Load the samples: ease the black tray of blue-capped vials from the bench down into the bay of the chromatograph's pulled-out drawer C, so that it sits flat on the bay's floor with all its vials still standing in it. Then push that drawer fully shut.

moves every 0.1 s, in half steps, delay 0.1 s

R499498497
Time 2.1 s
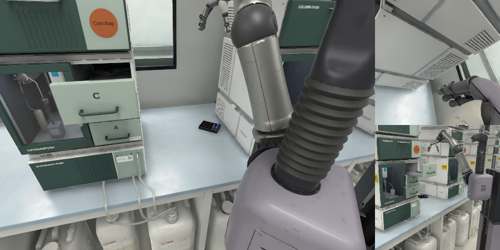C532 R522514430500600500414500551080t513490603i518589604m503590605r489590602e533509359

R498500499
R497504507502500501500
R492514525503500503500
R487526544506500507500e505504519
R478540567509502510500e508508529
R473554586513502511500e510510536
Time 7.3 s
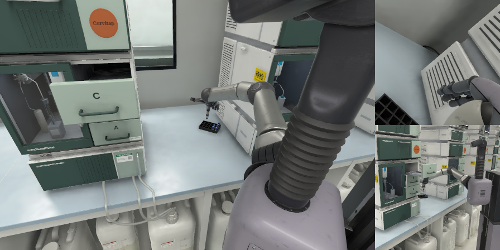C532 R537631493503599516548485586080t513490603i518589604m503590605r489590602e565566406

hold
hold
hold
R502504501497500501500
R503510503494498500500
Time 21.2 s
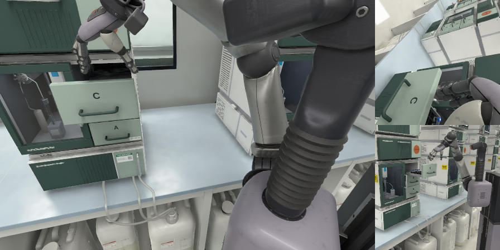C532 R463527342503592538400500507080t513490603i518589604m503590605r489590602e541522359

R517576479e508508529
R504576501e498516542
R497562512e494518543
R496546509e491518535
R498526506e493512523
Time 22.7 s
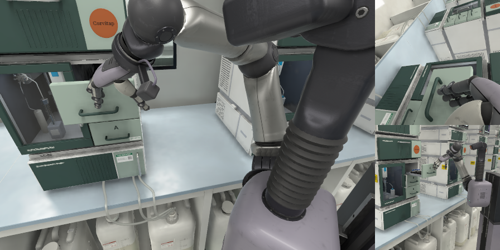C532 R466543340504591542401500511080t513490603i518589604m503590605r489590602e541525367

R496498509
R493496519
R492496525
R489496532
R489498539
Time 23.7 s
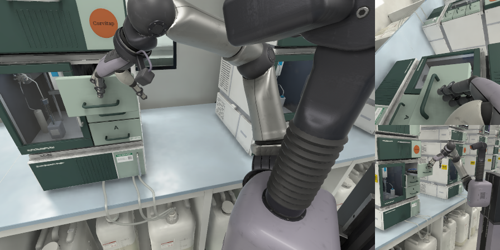C532 R461543357504591542401500511080t513490603i518589604m503590605r490589602e542528374

R478500584r498502500
R478500584
R479500582
R479500576
R481500570
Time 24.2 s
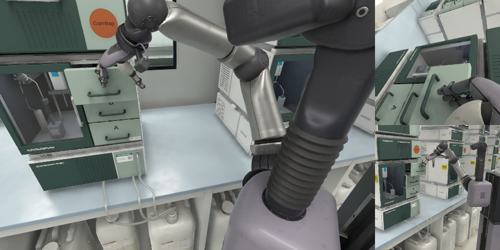C532 R457543373504591542401500511080t513489603i518589604m503590605r490590602e541532380

R484500558
R487498549r498502500
R490498537
R491498529
R494500521
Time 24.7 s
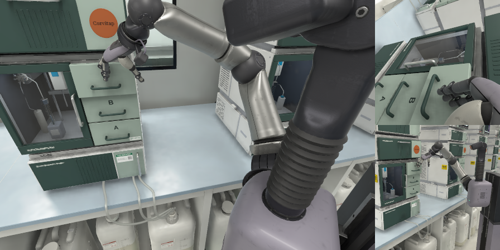C532 R455543382504591542401500511080t513489603i518589604m503590605r489590603e541534382

R493500517r499501499
R495500513
R495500513
R496498511
R496498509
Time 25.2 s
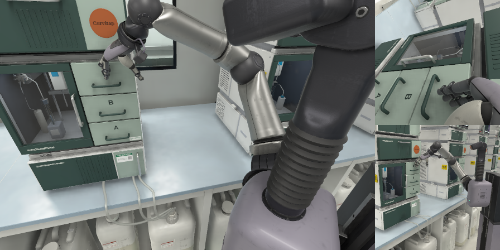C532 R454543385504591542401500511080t513489603i518589604m503590605r489590602e541534383

R498498506
hold
R502500494e499504504
R507498483
R516496465
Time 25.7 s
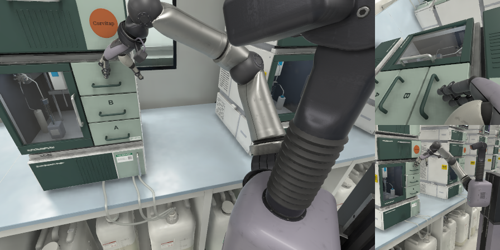C532 R454543385504591542401500511080t513489603i518589604m503590605r489591602e540535383

R520492448r499500500
R530488428r501499500
R535486417
R535488417
R531490426
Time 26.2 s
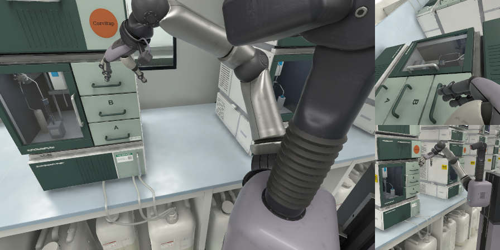C532 R460541371504591542401500511080t513489603i518589604m503590605r489590602e543532380

R523492440e505488487
R518494455
hold
R503498486
hold
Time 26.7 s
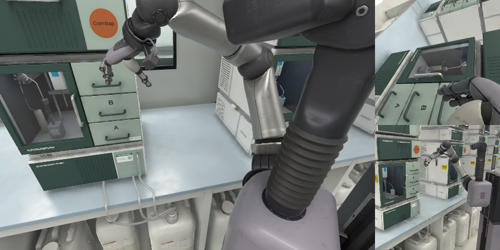C532 R463540364504591542401500511080t513489603i518589604m503590605r489590602e544530378

hold
hold
hold
hold
hold
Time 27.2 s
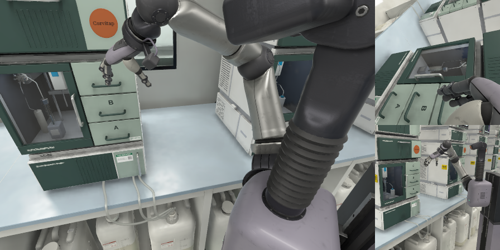C532 R463540364504591542401500511080t513489603i518589604m503590605r489590602e544530378

hold
hold
hold
hold
hold
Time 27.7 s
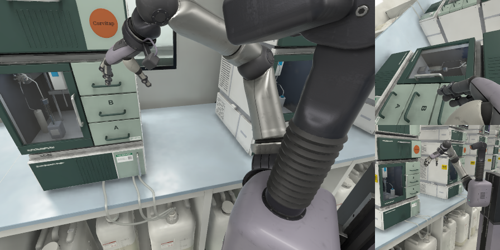C532 R463540364504591542401500511080t513489603i518589604m503590605r489590602e544530378

done
